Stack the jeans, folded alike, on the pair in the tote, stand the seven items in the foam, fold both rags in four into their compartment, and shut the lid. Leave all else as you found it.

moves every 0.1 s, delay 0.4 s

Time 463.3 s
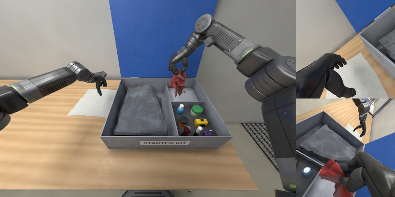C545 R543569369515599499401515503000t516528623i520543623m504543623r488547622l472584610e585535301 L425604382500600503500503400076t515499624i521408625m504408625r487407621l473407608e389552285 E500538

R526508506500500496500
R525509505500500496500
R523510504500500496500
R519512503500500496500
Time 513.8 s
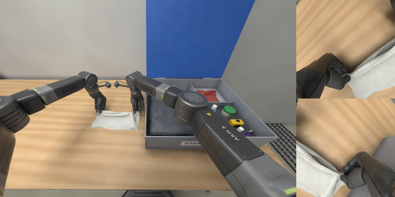C545 R481625350501579439499561579000t515534624i522548625m504548625r488547622l473553608e539565305 L427625351495579439494438421000t515463623i522451625m504452625r488453622l472442608e395558291 E500538

Rt500490500i500509499m500508499r500509500l500509500 Lt499510501i498491499m500488500r501491499l500492500
Rt500498500i500501500 Lt500502500i499499500m500496501
Rm500498500 Lt500498500
hold
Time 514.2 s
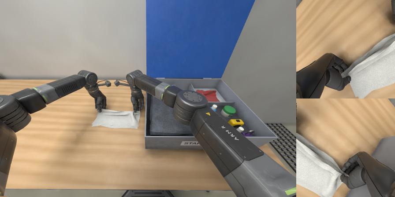C545 R481623351501579439499561579018t515531624i521563626m504564626r487563621l473565609e537564305 L426623352496579438494438422016t516469624i522436626m504439625r487437623l472434609e396557291 E500538

Rt500501500i500499500 Lt500499500
hold
hold
R501498501t500495500i500505500m500505500r500505500l500505500 L501498502501500500500t500505500i501495500m500495500r500495500l500495500
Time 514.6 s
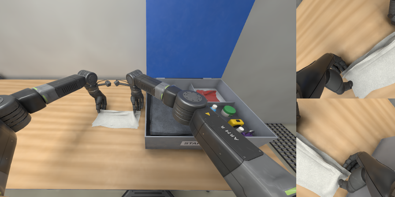C545 R481623352501579439499561579035t515522624i521572625m504572625r487572621l473574609e537564305 L426623352496579439494438421035t515478624i520428625m504428626r488429622l472426609e396557291 E500538

R501497504 L501497506
R500495508501500500500 L501495509502500500500
R500493510502500500500 L501493511502501501500r500498500
R501491510504500500500t500494500i500506500m500506500r500506500l500505500 L500491510504501501500t500506500i500494500m500494500r500493500l501494500
R501490508505500500500t500492500i500508500m500508500r500508500l500508500 L501489508505500500500t500508500i500492500m500492500r500492500l500492500
R502488506508500500500 L501487506508500499500r500493500
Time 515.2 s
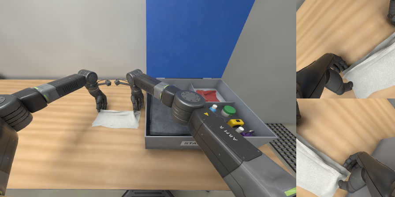C545 R481623353500579439499561579043t515518624i521576625m504576625r487576621l472578609e535563305 L427623354496579439494439421043t515482624i521424625m504424626r488424622l472422609e397557292 E500538

R501487503510500500500r500504500 L501486505510500499500l500497500
R502485502511500500500l500501500 L500485503511500499500e487492490
R501484501511500500500 L501484502511500499500
R502482501511500500500 L501483501511500499500
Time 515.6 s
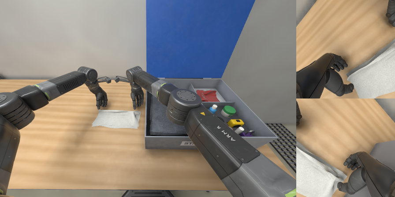C545 R481620357501581442499558581053t515513624i521581626m504581625r487581622l472583609e531561303 L426620358495582443494443418053t515487624i521419625m504419626r488418622l472416609e398556293 E500538

R501483500510500501500 L501484500510500500500
R501486499507500501500 L500485500507500500500
R501490499505500500500 L501489499505500500500
R501494499 L501494499
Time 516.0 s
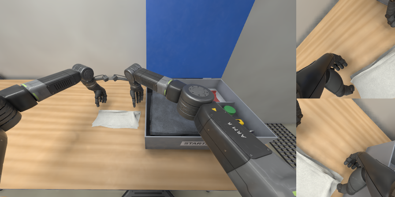C545 R481615360501590456499544590060t515510624i521584625m504584625r487585622l472587609e541559306 L427615360496590457493457410060t515490624i521416625m504416626r488415622l472413609e393553289 E500538

hold
hold
hold
R498499497501500500500t500503500i500497500m500497500r500497500l500497500e499497499 L498497497501499500500
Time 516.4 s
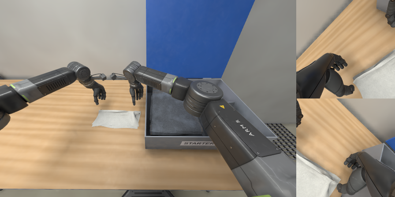C544 R481610360501594465499535594060t515509624i521584625m504584625r487585622l472587609e546556308 L427610361496594466493466406060t515490624i521416625m504416626r488415622l472413609e389552285 E500538

R494499495503501500500t500505500i500492500m500495500r500495500l500495500 L494494495503499499500
R489499493505501500500t500505500i500495500r500495500l500495500 L488491493504498499500
R485499492507500501500t500505500i500495500m500495500r500495500l500495500 L485488492505497499500
R483500491508500501500t500504500i500496500m500495500r500495500l500495500 L483487490506497500500
R482502490509501501500t500504500m500495500r500495500 L481486488507497500500
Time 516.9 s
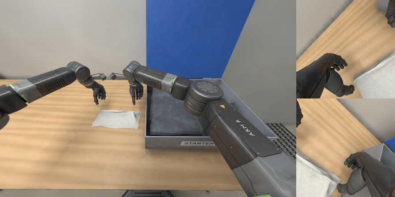C545 R481610360501594466499534594059t515510624i521584625m504584625r487584622l472586609e546555307 L426610361497594466493466406060t515490624i521416625m504416626r488415622l472413609e389551285 E500538

R481502489509501500500t500501500i500499500m501500500r500497500 L480486485506496500500
R480502489508501500500t501511498i500494499m500497499 L480486484506496499500
R480502489507500500500t500501500i500499500m500499500 L481486483506497500500e484497474
R481504489507500500500t500507499i500496499m500497500 L482487483506497500500e486496475
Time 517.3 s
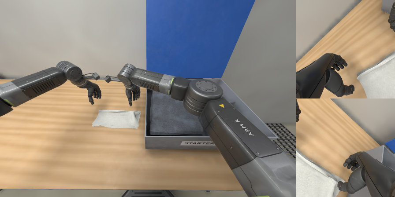C545 R475610358500597474500526597046t515516624i521577626m504577625r487578622l472579609e545554307 L420606358499596473496473404060t515490624i521416625m504416626r488415622l472413609e383551278 E500538

R481504489507500500500t499496501i500502501m500500501e486509495 L482487482505497500500
R481505489507500500500i500502500 L482487480505497500500
R483506489507500500500m500501500 L483488479505497500500
R485507490507500500500e488510495 L484489479505497501500
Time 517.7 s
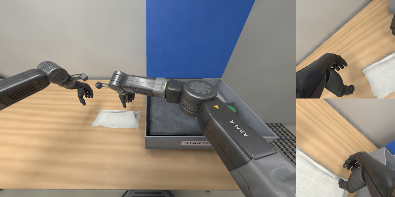C545 R467611354500599485501515599035t516523624i521572625m504574625r487575622l472577609e541555307 L412601353501598482501482402060t515490624i521416625m504416626r488415622l472413609e376550267 E500538

R488507492506500501500e489514496 L484489479505497501500
R490508493505500501500e490514496 L485490479505496500500
R493510494504500500500e491512496 L484490479504496500500
R494512495503500500500e491514495 L485490478503495500500
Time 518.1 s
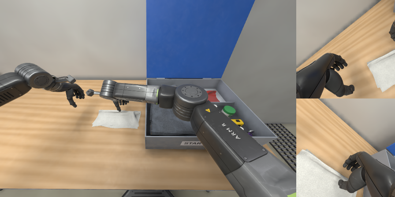C544 R459614351500600495501505600039t515520624i521574625m504574625r487575622l472577609e535558305 L404596346501599489505489401060t515490624i521416625m504416626r488415622l472413609e370550256 E500538

R496512497502500500500e493515495 L487491480502496501500
R497511497502500500500e494515495 L490493483502496501500
R499508498 L493495487502497500500
R501505499 L496496491501498500500
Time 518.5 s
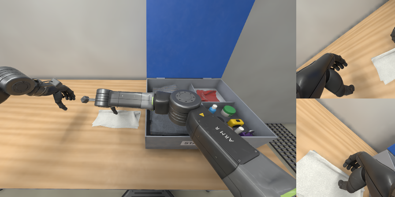C544 R454618349500600503501497600040t515519625i521574625m504574625r487575622l472577609e532563304 L398592338501600497510497401060t515490624i521416625m504416626r488415622l472413609e367551244 E500538

R501502499 L498498495
hold
hold
hold
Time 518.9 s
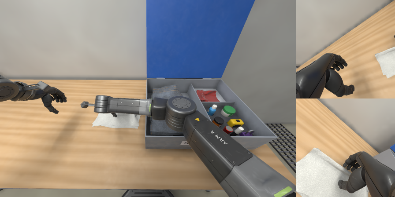C544 R453623348500600505501495600040t515519625i521574625m504574625r487575622l472577609e530569302 L393590331501600500516500401060t515490624i521416625m504416626r488415622l472413609e365552235 E500538

R501500499 L501498499
R501502498
R501503497
R501503497
R501503498
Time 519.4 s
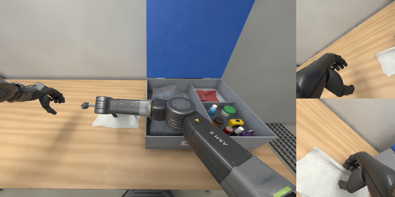C544 R453624348500600505501495600040t515519625i521574625m504574625r487575622l472577609e530569302 L392590330500600500517500401060t515490624i521416625m504416626r488415622l472413609e365553234 E500538

R501503498
hold
hold
hold
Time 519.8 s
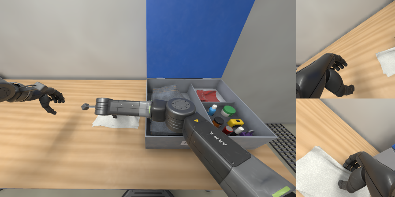C544 R452625347500600505501495600040t515519625i521574625m504574625r487575622l472577609e530570302 L392590330500600500517500401060t515490624i521416625m504416626r488415622l472413609e365553234 E500538

R501499499
R501500499
R501502499
R501502499
R501502499
R501502500
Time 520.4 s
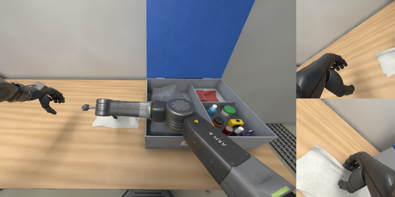C544 R452626347500600505501495600040t515519625i521574625m504574625r487575622l472577609e530571302 L392590330500600500517500401060t515490624i521416625m504416626r488415622l472413609e365553234 E500538

R501503500
hold
Rt501501500
hold
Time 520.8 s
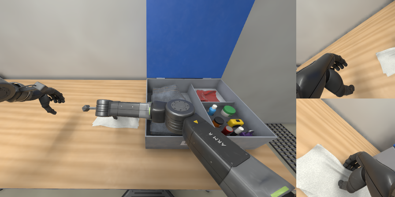C544 R452627347500600505501495600040t514519625i521574625m504574625r487575622l472577609e530571302 L392590330500600500517500401060t515490624i521416625m504416626r488415622l472413609e365553234 E500538

hold
R502502499t502498500i500502500m500502500r500502500l500502500
R502502498501500500500
R501502498t502495500i500504500m500504500r500504500l500503500
R501501497
R501502496t501492500i500504500m500504500r500504500l500504500
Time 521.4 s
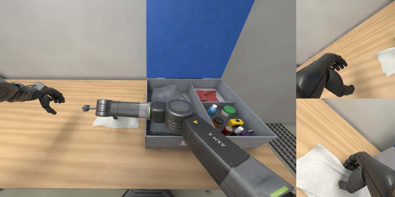C544 R452628347500600505501495600040t514519624i521574625m504574625r487575622l472577609e530572302 L392590330500600500517500401060t515490624i521416625m504416626r488415622l472413609e365553234 E500538

R501502496t501491500
R501502496t501490500i500503500m500503500r500503500l500504500
R501502496t501489500i500503500m500503500
R501502496t500489500i500503500m500503500r500503500l501503500
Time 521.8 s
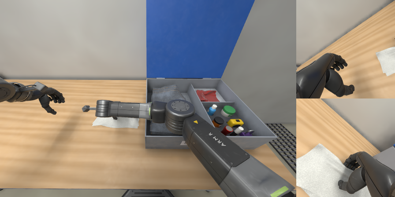C544 R452628347500600505501495600045t515518624i521578625m504578625r487579622l472580609e530572302 L392590330500600500517500401060t515490624i521416625m504416626r488415622l472413609e365553234 E500538

R501502496t500489500i500503500m500503500r500503500
R501502496t500490500i500503500m500503500r500504500l500503500
R501502496t500491500i500503500m500503500r500503500l500501500
R501502496t499491500i500504500m500504500r500504500l500501500
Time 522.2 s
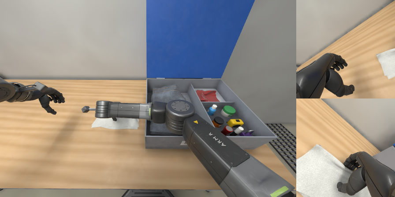C544 R452628346500600505501495600055t516512624i521582625m504582625r487582622l472585609e530572302 L392590330500600500517500401060t515490624i521416625m504416626r488415622l472413609e365553234 E500538

R501502496l501500500
R501502496t499495500
Rt500498500m500501500l500501500
Rt500500501
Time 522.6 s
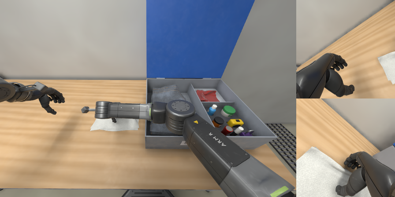C544 R452628345500600505501495600067t516503624i521585625m504585625r487586622l472588609e531572302 L392590330500600500517500401060t515490624i521416625m504416626r488415622l472413609e365553234 E500538

Rt500501501l500501500
Rt500502501l500502500
Rt500501500i500503500m500502500r500502500l500503499
R501500499
R501497499t500501500m500502500r500502500
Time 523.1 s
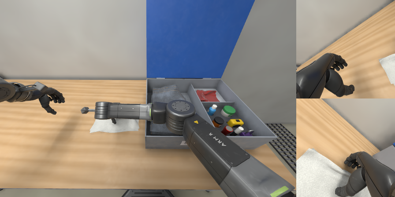C544 R452628344500600505501495600073t515500624i521588625m504588625r487588622l473589609e531572302 L392590330500600500517500401060t515490624i521416625m504416626r488415622l472413609e365553234 E500538

R501495499t500502500
R502493499500500500500
R502492499
R501493499i500497500m500498500r500498500l500498500
